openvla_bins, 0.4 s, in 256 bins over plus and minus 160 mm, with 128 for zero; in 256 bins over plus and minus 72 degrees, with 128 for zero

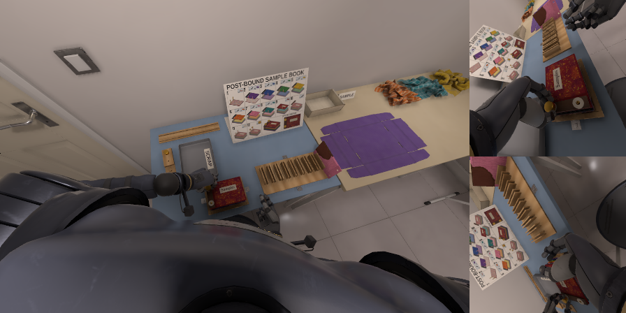R 110 161 604, -37 -84 40, 38 26 89, 16, tips 15 32 125, 24 62 125, 7 63 126, -9 40 66, -21 39 59. L -113 134 669, -1 46 89, -84 49 -26, 18, tips 14 -29 124, 23 -61 125, 6 -63 125, -10 -41 58, -21 -38 54. Base. Head 13 63. Camera 736, 0 -45 -89

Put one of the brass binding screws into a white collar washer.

128 128 128 128 128 128 42 128 128 128 128 128 128 128 128 128 128 128 128 128 128 128 126 127 128 128 155 180 9 128 128 128 128 128 128 128 128 128 128 128 128 128 128 128 128 128 128 128 128
